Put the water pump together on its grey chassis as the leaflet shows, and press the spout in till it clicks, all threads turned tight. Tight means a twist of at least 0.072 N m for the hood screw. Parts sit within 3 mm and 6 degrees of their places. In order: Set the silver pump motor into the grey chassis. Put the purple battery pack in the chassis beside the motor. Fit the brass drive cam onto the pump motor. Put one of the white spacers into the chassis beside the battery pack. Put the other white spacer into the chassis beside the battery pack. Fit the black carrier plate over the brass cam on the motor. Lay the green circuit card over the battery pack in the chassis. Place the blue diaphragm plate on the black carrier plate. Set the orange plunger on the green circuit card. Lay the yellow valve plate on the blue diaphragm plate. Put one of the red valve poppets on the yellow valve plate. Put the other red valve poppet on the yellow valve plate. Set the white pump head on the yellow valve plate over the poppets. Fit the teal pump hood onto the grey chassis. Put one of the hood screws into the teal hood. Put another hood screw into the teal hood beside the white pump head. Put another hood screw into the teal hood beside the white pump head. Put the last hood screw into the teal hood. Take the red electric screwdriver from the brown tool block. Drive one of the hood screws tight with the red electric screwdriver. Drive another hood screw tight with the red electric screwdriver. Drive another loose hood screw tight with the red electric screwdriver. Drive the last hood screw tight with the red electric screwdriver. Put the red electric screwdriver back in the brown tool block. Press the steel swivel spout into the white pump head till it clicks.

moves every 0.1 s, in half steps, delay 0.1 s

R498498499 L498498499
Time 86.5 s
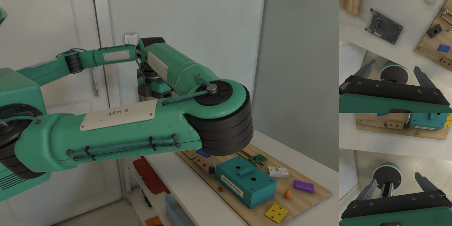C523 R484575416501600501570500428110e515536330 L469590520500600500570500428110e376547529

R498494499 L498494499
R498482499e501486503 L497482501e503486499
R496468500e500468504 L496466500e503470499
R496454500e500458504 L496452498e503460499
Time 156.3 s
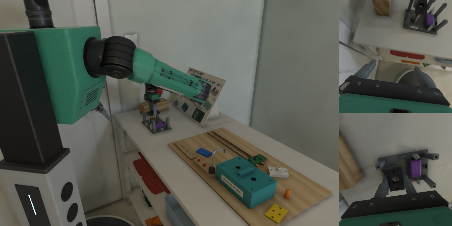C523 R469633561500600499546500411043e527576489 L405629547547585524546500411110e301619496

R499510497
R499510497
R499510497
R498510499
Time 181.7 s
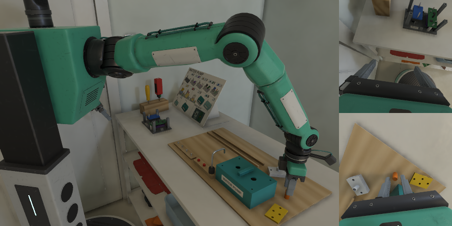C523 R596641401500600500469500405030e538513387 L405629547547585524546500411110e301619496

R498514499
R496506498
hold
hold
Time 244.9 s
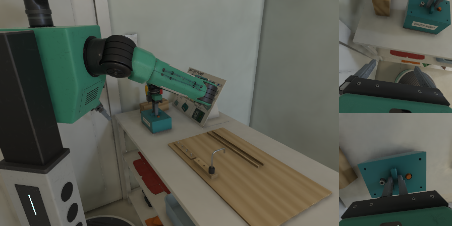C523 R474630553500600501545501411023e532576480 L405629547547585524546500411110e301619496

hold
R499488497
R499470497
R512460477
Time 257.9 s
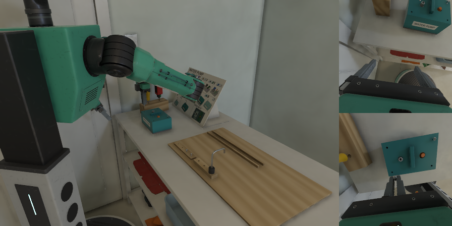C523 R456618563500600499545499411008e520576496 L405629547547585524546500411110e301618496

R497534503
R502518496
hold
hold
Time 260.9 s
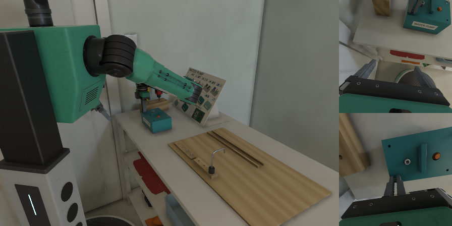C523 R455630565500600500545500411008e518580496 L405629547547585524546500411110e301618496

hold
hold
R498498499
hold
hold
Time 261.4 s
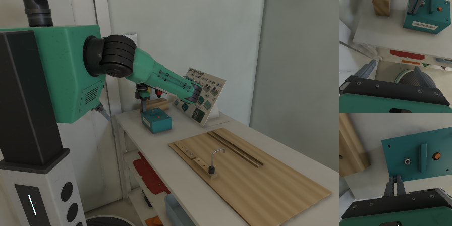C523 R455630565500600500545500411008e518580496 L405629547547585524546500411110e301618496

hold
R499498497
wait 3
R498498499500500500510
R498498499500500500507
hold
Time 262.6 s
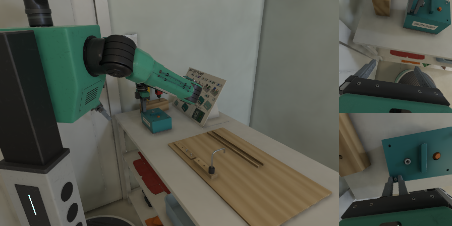C523 R455630565500600500545500411015e518580496 L405629547547585524546500411110e301618496

R524456460
R546464424
R564486397
R574506386498500499508
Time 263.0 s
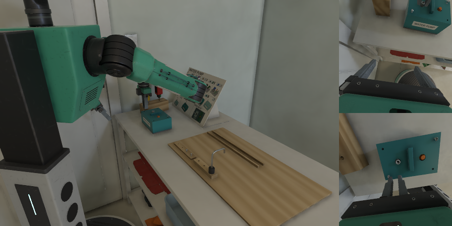C523 R460622557500600501545501411015e525577490 L405629547547585524546500411110e301618496

R576518380
R576520380
R574520380
R573518381
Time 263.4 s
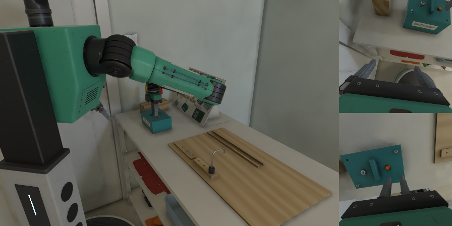C523 R476625533500600500545500411023e540571467 L405629547547585524546500411110e301618496

R576518380
R576518380500502500500
R576518380
R573518381
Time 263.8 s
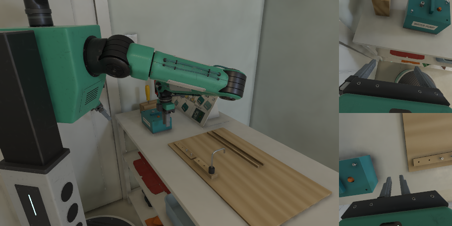C523 R492629509500600500545500411023e550554440 L405629547547585524546500411110e301618496

R573516383
R568516390
R559516406
R545518428
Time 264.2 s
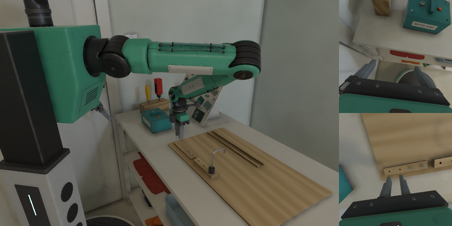C523 R507633485501600500545500411023e552529421 L405629547547585524546500411110e301618496

R525522457
R510524482
R500516496
hold
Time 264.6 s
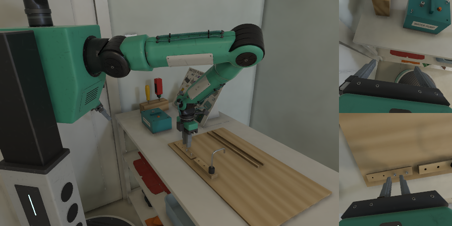C523 R514638475500600500545500411023e551521418 L405629547547585524546500411110e301618496

hold
hold
R498498499
hold
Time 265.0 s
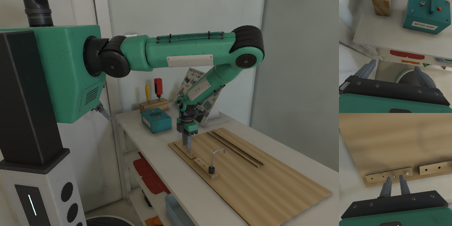C523 R514639475500600500545500411023e551521418 L405629547547585524546500411110e301618496

R497498501
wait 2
R498500499
R498512499
R498524499
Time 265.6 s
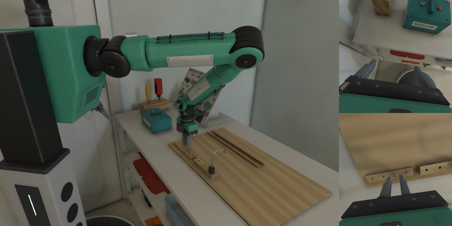C523 R514639476500600500545500411023e551522418 L405629547547585524546500411110e301618496

R498526499
R496520498
hold
hold
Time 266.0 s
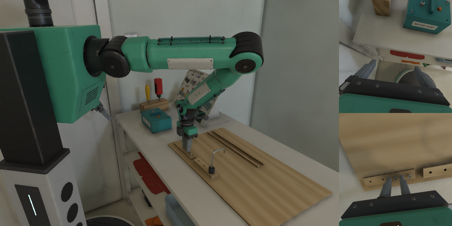C523 R514644476500600500545500411023e552526420 L405629547547585524546500411110e301618496

R498498499
R498498499500500500477
hold
hold
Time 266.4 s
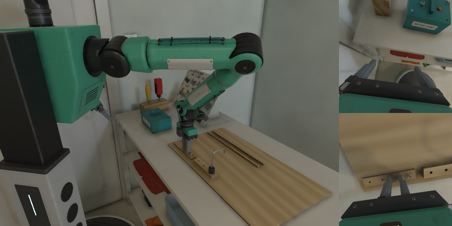C523 R513644476500600500545500411010e552526420 L405629547547585524546500411110e301618496

hold
R498498499
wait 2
R498476499
R495454507
R483438538
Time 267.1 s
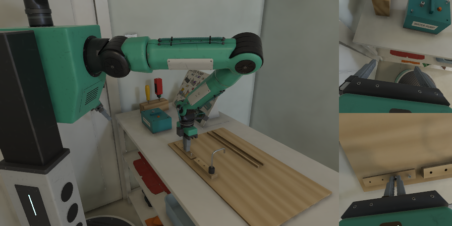C523 R514643476500600500545500411008e552525419 L405629547547585524546500411110e301618496

R466436579
R456448612
R449464628
R446472634
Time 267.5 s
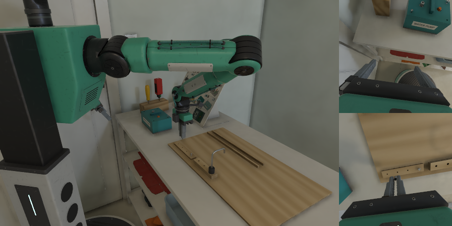C523 R508631490500600500545500411008e552531422 L405629547547585524546500411110e301618496

R446472634e487618605
R446470634e477604619
R446470634e467590625
R444472633e459576628
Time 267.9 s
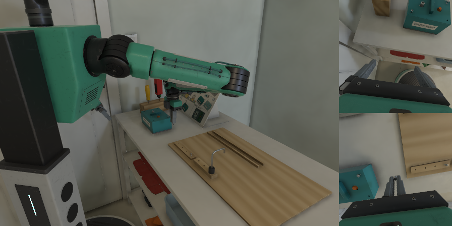C523 R498625518500600500545500411008e550555443 L405629547547585524546500411110e301618496

R444472633
R446472634
R447472632
R448472630
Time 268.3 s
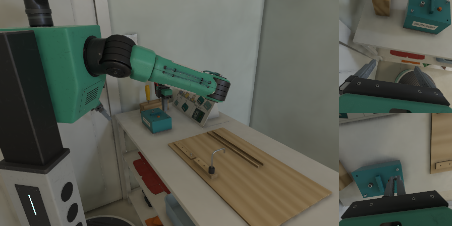C523 R486620546500600499545500411008e540568470 L405629547546585524546500411110e301618496

R448480624503498499500
R460508596
R473538562
R490546528
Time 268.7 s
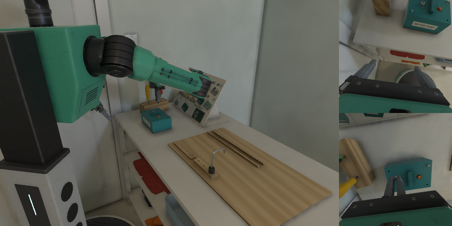C523 R476617571500600499545499411008e526571493 L405629547547585524546500411110e301618496

R497538507
R502522496
hold
hold
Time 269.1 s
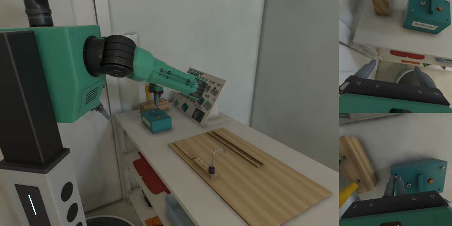C523 R475625575500600500545500411008e523574495 L405629547547585524546500411110e301618496

hold
hold
hold
R501498498
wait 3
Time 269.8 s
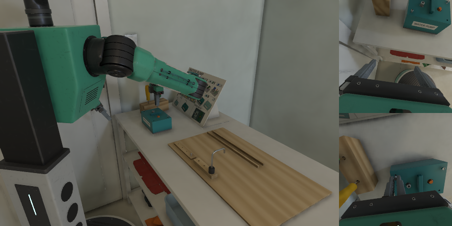C523 R475625575500600500545500411008e523574495 L405629547547585524546500411110e301618496

R499502497
R497508497
hold
R498502499
hold
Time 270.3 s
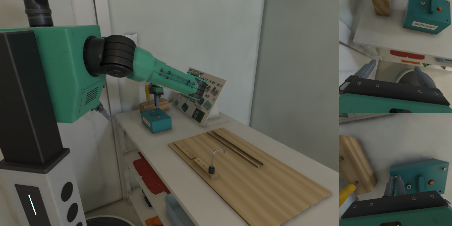C523 R475626575500600500545500411008e523574495 L405629547547585524546500411110e301618496

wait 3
R499500497498502499500
R499504497
R498506499500500500500
R498508499
